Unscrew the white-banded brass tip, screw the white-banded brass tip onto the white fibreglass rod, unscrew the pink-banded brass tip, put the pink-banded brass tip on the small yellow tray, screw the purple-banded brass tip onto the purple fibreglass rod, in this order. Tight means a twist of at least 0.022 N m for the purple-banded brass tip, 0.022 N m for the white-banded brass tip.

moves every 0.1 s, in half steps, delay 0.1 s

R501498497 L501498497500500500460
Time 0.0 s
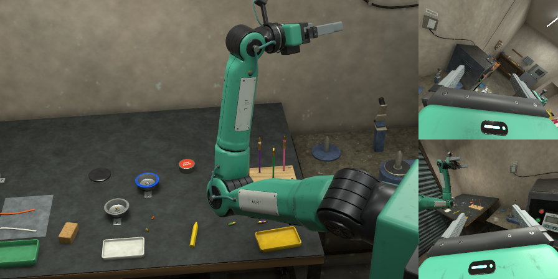C535 R687723548435507576576496565110e724801464 L563684628589507546544461420110e503768577

L502496503504500507460
L504492514510502517460
L504486533521506534460
L506480552533510550460
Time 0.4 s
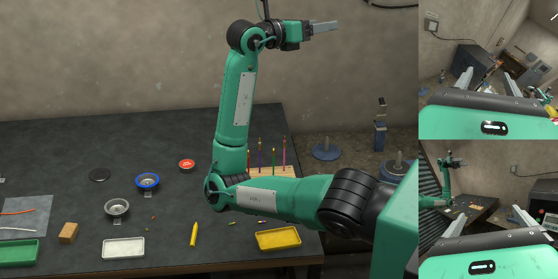C535 R687723548435508576576497565110e724800464 L563683630588512545546468417060e501765578

L503480555535512554475
L499486545528512546500
L497492534523512538500e464410491
L498492532522512536500e469412488
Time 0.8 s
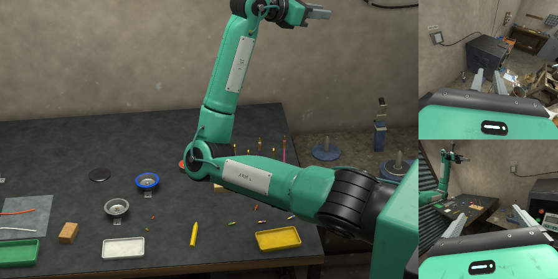C535 R687723548435507576576497565110e724800464 L564681642584534542543503410024e491743578

L494500532522514536500
L485516533525518541500e500452507
L478530532527522544500e534492538
L474544534527528549500e543504544
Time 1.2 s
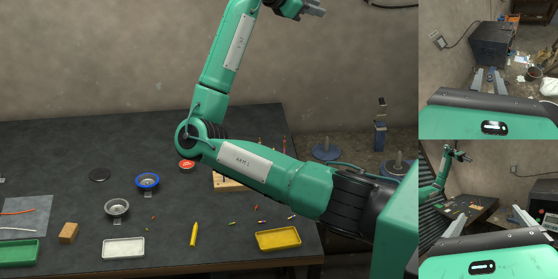C535 R687723548435507576576496565110e724800464 L562683649577550539527529408024e487728577

L466568537529538560500
L455586534531548566500
L449592531527554568500
L447592532523560565500e512488512
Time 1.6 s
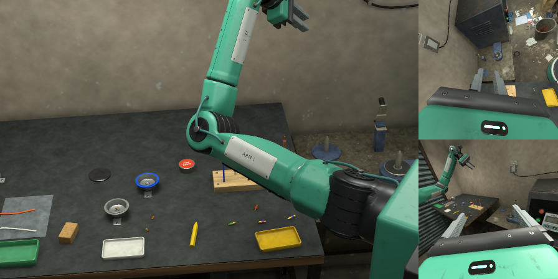C535 R687723549435508576576497565110e724800464 L554698657562572531483551416024e493728584

L448592534520564563500e512486512
L446594530515564559500e507486508
L451598523508562551500e500492500
L451604511505556544500e488502488
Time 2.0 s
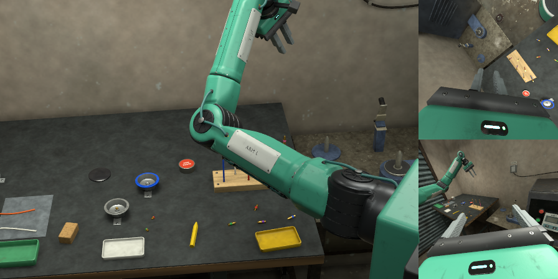C535 R687723548435508576576497565110e724800464 L543718664537591518429540443024e495726586

L455614495502546534500
R500498496 L457622484500538528500
L459626478497532523500
L462624476496530521500
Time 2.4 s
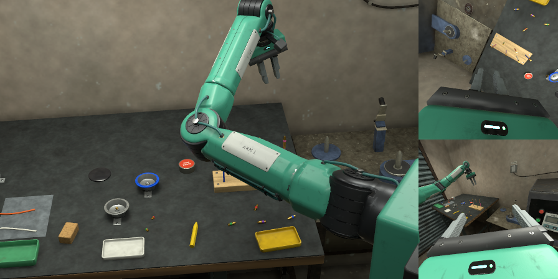C535 R687723548435508576576497565110e724800464 L533744664519598510407521471024e490726580

L466620479495532519500
L471610480495532519500
L477594486494530518500
L487570489495526515500
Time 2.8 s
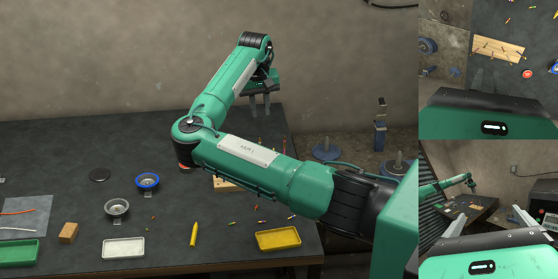C535 R687723548435508576576497565110e724800463 L526769660507600503401507492024e484725573

L494544494497520511500
L500522496498512508500
L501506497
L501500497
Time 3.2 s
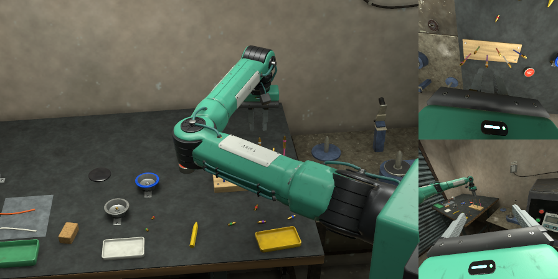C535 R687723548435508576576497565110e724800463 L525778659500600500400500505024e484727574

L501498497500500500500
hold
L501498497500502500496
L502504496500504500500
L505516497500508500500
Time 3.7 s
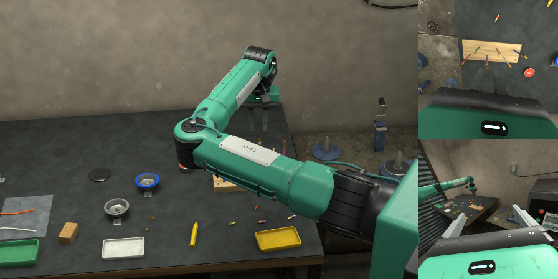C535 R687723548435508576576497565110e724800463 L525778659500600500400500505023e484727574

L505528497499514498500
L505534497499518498500
L503534498502518499500
L502530499502514499500
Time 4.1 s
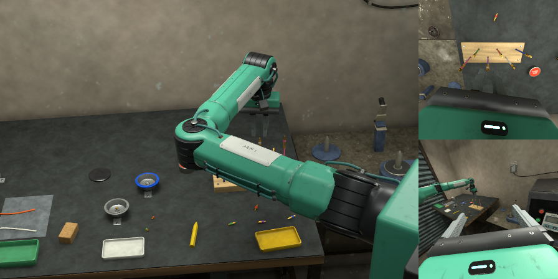C535 R687723548435508576576497565110e724800463 L526783659501600499401501514020e485728575

L501520497500510500500
L501512497500508500480
hold
hold
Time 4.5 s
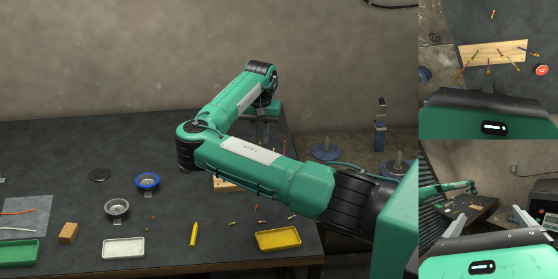C535 R687723548435508576576497565110e724800463 L526789659501600500403501523009e485729575

hold
L501496497500480500500
L501496497500436500500
L501496497500398500500
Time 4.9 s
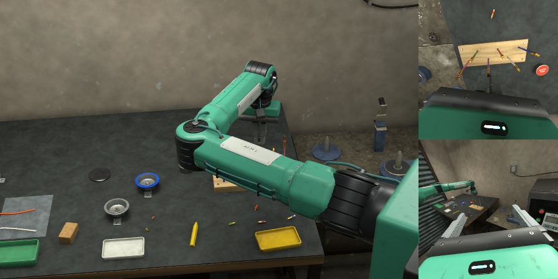C535 R687723548435508576576497565110e724800463 L526789659501600500402501518007e485729575

L501496497500382500500
L502496496500378500500
L502496496500378500500
L502496496500378500500
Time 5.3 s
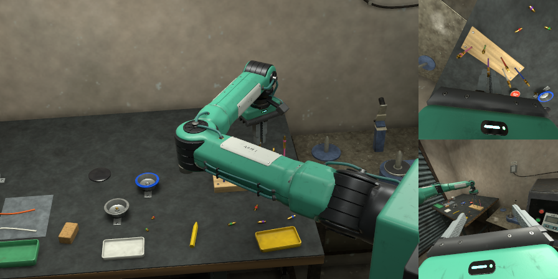C535 R687723548435508576576497565110e724800463 L526789659500600500418500442007e485729575

L502496496500378500500
L502496496500378500500
L502496496502378499500
L502496496502380499500
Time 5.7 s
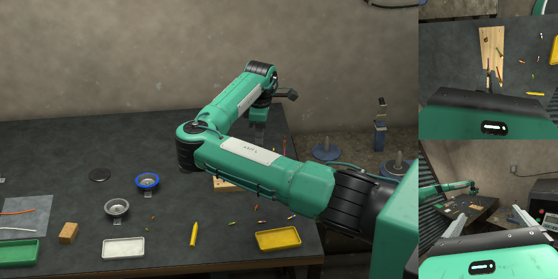C535 R687723548435508576576497565110e724800463 L526789659500600499492499400007e485730575

L501496497500380500500
L501496497499378498500
L501496497500378500500
L501496497500378500500e502496503
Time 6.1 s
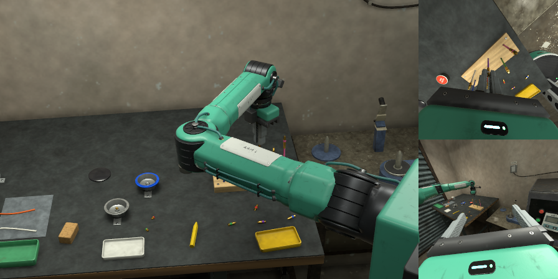C535 R687723548435508576576497565110e724801463 L526789659501600499572499430007e485730575

L501496497500378500500
L501496497500378500500
L501496497500378500500
L501496497500378500500
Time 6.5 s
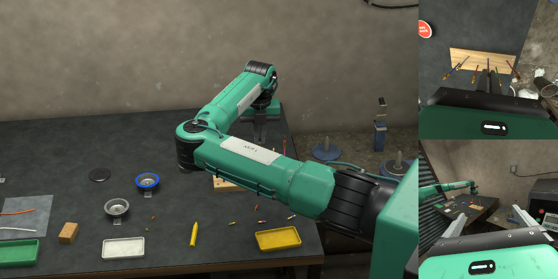C535 R687723548435508576576497565110e724800463 L526789659501600499599499511007e485729575

L501496497500378500500
L501496497500378500500
L501496497500378500500
L501496497500378500500
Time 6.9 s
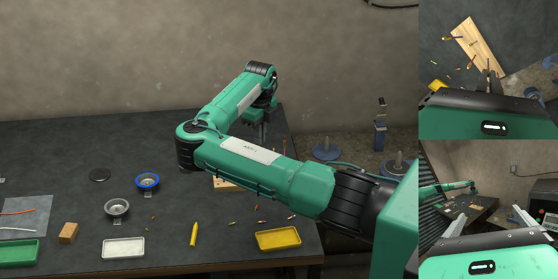C535 R687723548435508576576497565110e724800463 L526789659501600500555500584007e485729574

L501496497500378500500
L501496497500378500500
L501496497500378500500
L501496497499396498500
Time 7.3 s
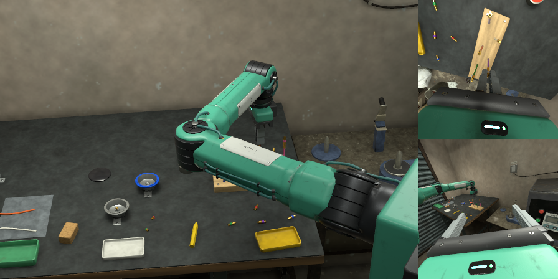C535 R687723548435508576576497565110e724800463 L526789659500600500470500596007e485729574

L501496497499442498500
L501496497500480500500
hold
hold
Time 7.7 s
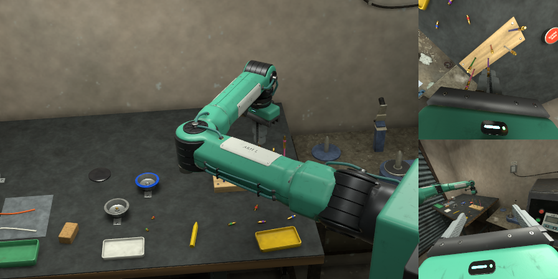C535 R687723548435508576576497565110e724800463 L526789659501600500429501571007e485730575

L501496497500550500510
L501496497500600500509
L501496497500620500500
L501498497500620500500
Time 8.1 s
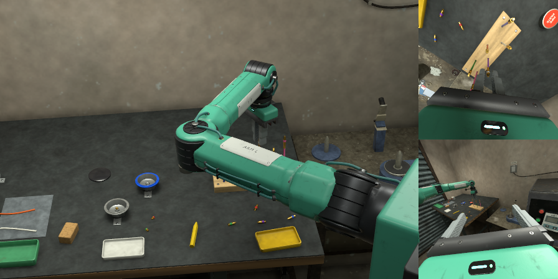C535 R687723548435508576576497565110e724800463 L526789659501600500457501590016e485730575

L501498497500622500500
L501498497502622499500
L501498497502622499500
L500496496503622501500
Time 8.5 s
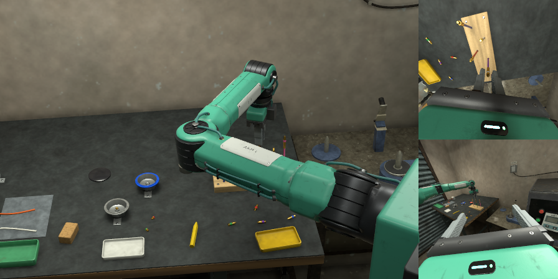C535 R687723548435508576576497565110e724800463 L526789659501600499542500591016e485730575

L501496497501622502500
L501496497501622502500
L501498497500622500500
L501498497500622500500
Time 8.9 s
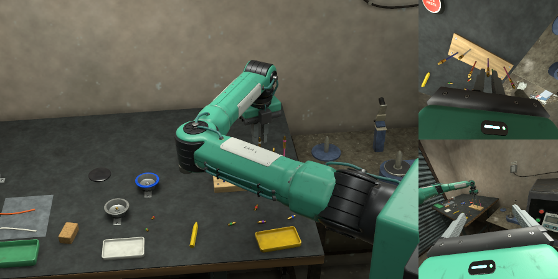C535 R687723548435508576576497565110e724800463 L526789659500600500597500526016e485730575

L501498497500622500500
L501496497502622499500
L501496497502622499500e499492503
L501496497500622500500
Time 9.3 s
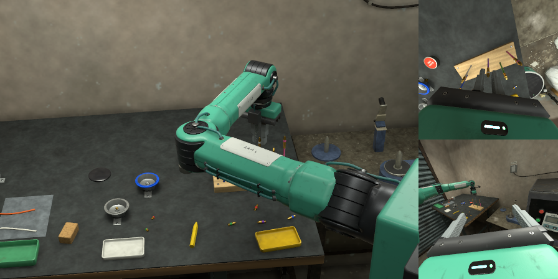C535 R687723548435508576576497565110e724800463 L526789659501600500581499441016e485730575

L501496497500622500500
L500498496500620500500
L500498496500622500500
L501496497500622500500
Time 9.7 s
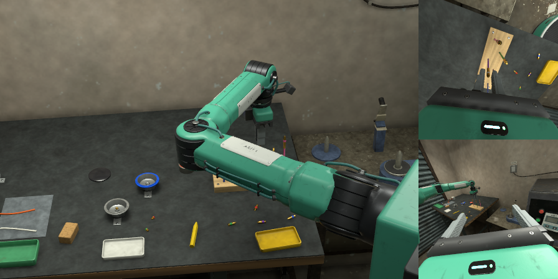C535 R687723548435508576576497565110e724801464 L526789659501600500507500400016e485729575

L501498497500622500500
L501498497502622499500
L501496497502622499500
L501496497501620502500
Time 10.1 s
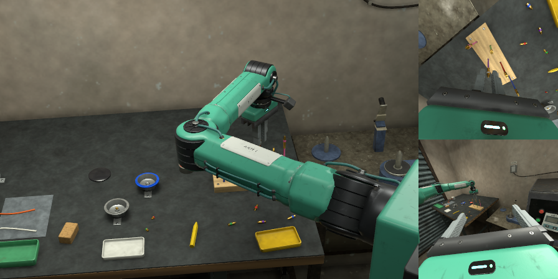C535 R687723548435508576576497565110e724801464 L526789659501600500420501440016e485729575

L501498497501620502500
L501498497500614500484
L500498496500574500500
hold
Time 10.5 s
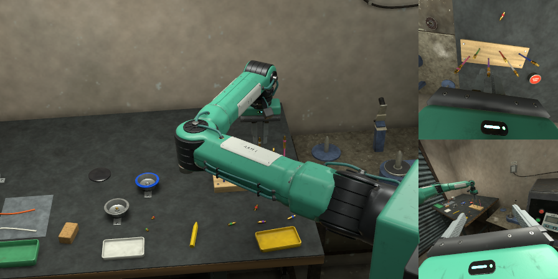C535 R687723548435508576576497565110e724801464 L526789659501600500401501510008e485729575

hold
L501498497500492500500
L501498497500452500500
L501498497500406500500
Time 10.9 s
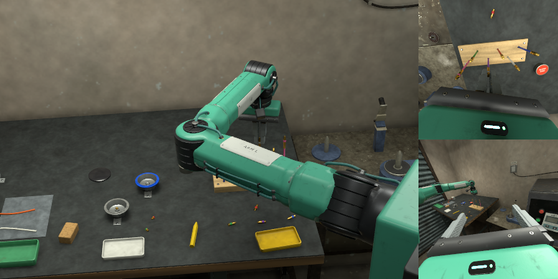C535 R687723548435508576576497565110e724801464 L526789659501600500402501521007e485729575

L501496497500382500500
L502496496500378500500
L502496496500378500500
L502496496500378500500
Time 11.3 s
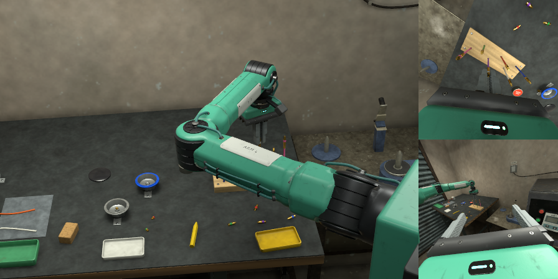C535 R687723548435508576576497565110e724801464 L526789659500600500421500439007e485729575

L502496496499380498500
L502496496502378499500
L502496496502378499500
L502496496500378500500
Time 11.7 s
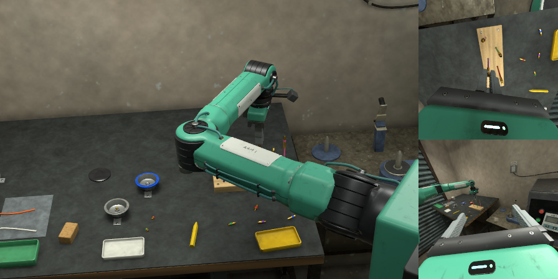C535 R687723548435508576576497565110e724801464 L526789659500600500486500401007e485730575

L502496496499378498500
L502496496500378500500
L502496496502378499500
L501496497500378500500e502494503
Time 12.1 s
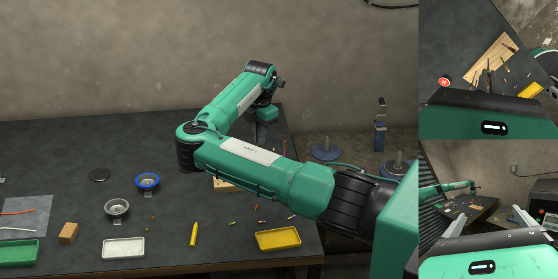C535 R687723548435508576576497565110e724801464 L526789659500600500567499426007e485730575

L501496497500380500500
L501496497500378500500
L501496497500378500500
L501496497500378500500
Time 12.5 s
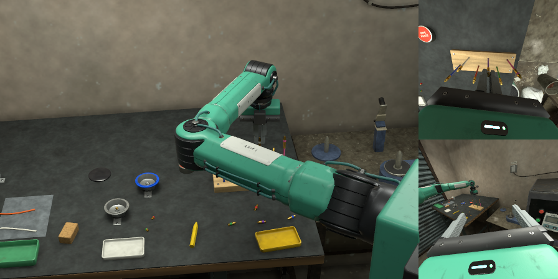C535 R687723548435508576576497565110e724801463 L526789659500600500600500505007e485729575

L501496497500378500500
L501496497500378500500
L501496497500378500500
L501496497500378500500
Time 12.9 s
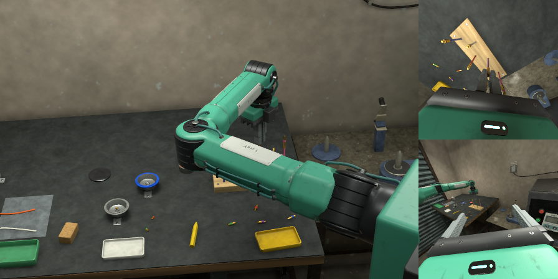C535 R687723548435508576576497565110e724801463 L526789659500600500560500580007e485729575

L501496497500378500500
L501496497500378500500
L501496497500378500500
L501496497500386500500
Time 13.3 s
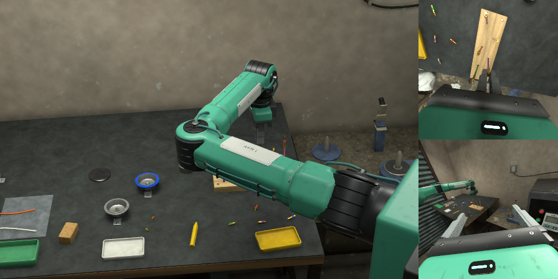C535 R687723548435508576576497565110e724801464 L526789659500600500466501594007e485729575

L501496497500428500500
L501496497500472500500
hold
hold
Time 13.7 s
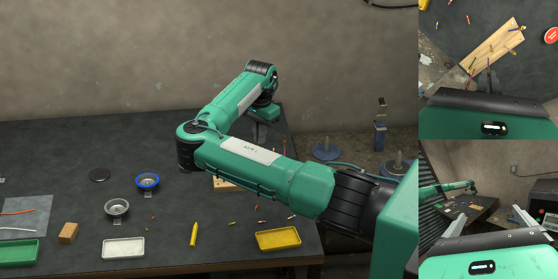C535 R687723548435508576576497565110e724801464 L526789659500600499430501571007e485730575

hold
hold
L501496495
L501494495
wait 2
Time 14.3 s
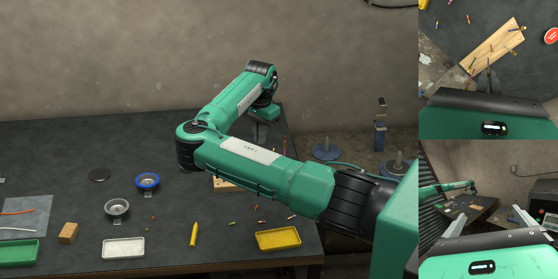C535 R687723549435508576576497565110e724801464 L526789659500600500430500571007e485729575

L501494495500548500510
L501494495500598500509
L501494495500620500500
L500496496500622500500
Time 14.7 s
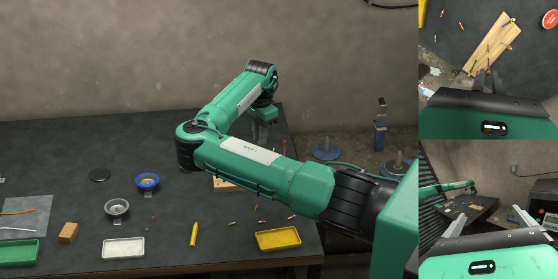C535 R687723548435507576576497565110e724801463 L526788659500600500457500590016e485729574

L501498497500622500500
L501498497500622500500
L501498497500622500500
L501496497502622499500
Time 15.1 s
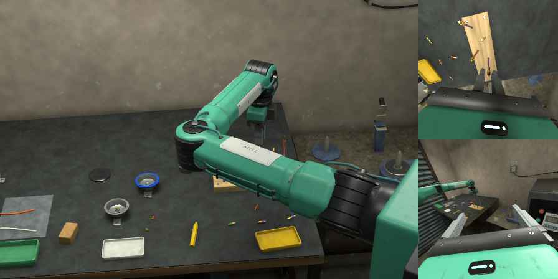C535 R687723548435508576576497565110e724801463 L526788659501600499542500591016e485729574

L501496497502622499500
L501496497503622501500
L501498497501622502500
L501498497500622500500
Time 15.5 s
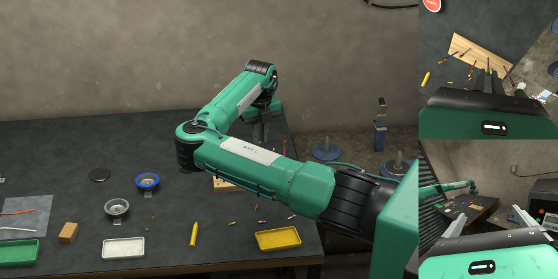C535 R687723548435508576576497565110e724801464 L526788659501600500599499515016e485729574

L501498497500622500500
L501498497500622500500
L501496497500622500500
L501496497500622500500
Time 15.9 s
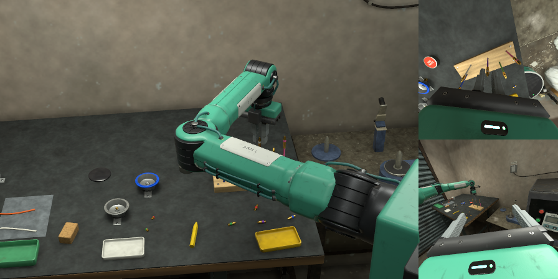C535 R687723548435508576576497565110e724801464 L526788659500600499581499442016e485730574

L501496497502622499500
L500498496502622499500
L500498496500620500500
L501498497501622502500
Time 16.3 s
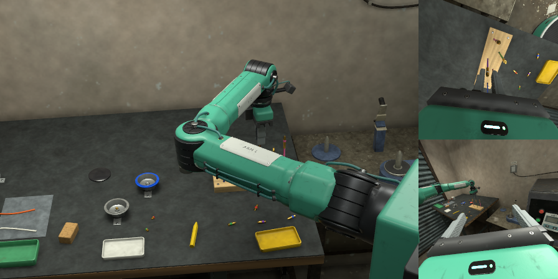C535 R687723548435508576576497565110e724801464 L526788659501600500507500400016e484729574

L502496499500622500500e503496505
L501496497500622500500
L499496498500622500500
L500498496500622500500
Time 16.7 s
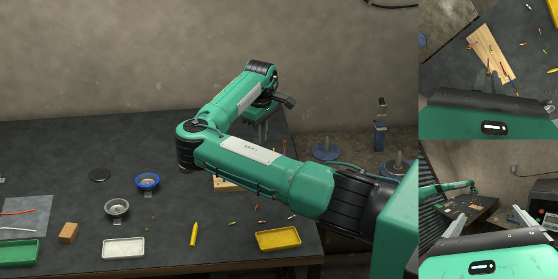C535 R687723548435508576576497565110e724801464 L526788659501600500427500431016e485728575

L501496497500622500500
L501496497500614500484
L501498497500572500500
L501498497502528499500
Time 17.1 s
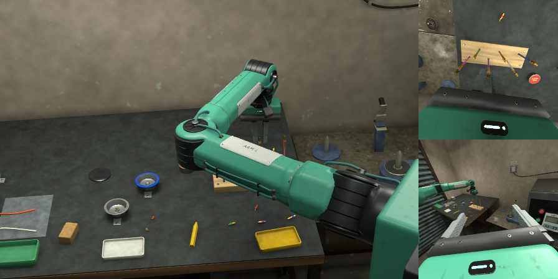C535 R687723548435508576576497565110e724801464 L526788659501600499401501511009e485729575

L502498496
L502498496500492500500
L502498496500450500500
L502498496500406500500
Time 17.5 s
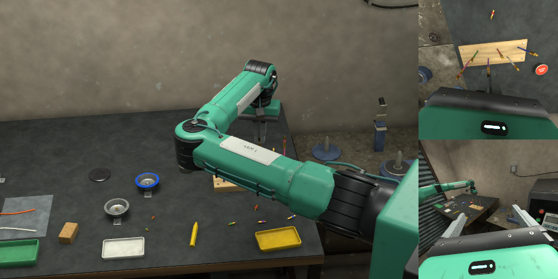C535 R687723548435508576576497565110e724801464 L526788659501600500402501521006e484728574

L502498496500382500500
L502498496500378500500
L501498497499378498500
L501498497499378498500
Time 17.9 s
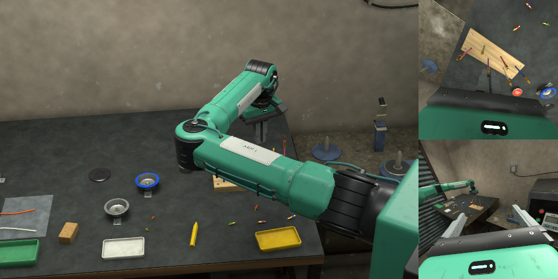C535 R687723548435508576576497565110e724801464 L526788659500600500415500448006e484729574

L500498496500378500500
L500498496500378500500
L500498496500378500500
L501498495498378501500
